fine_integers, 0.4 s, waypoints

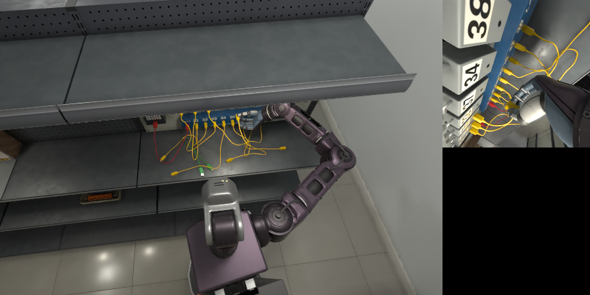R 529 -217 1250, 42 90 -9, -1 -9 -100, 9, tips 12 28 104, 17 50 105, 3 49 105, -11 45 102, -24 46 92. Base. Camera -13 17 2001, 48 -13 -87, -28 -96 -1
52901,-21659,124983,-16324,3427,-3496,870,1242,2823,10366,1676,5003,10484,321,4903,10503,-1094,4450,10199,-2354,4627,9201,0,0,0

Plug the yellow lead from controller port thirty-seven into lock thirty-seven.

54067,-21850,124963,-16303,3232,-3862,0,1424,4544,9697,1661,3901,10072,337,4213,10161,-1089,4457,10186,-2360,4622,9202,-1,15,1
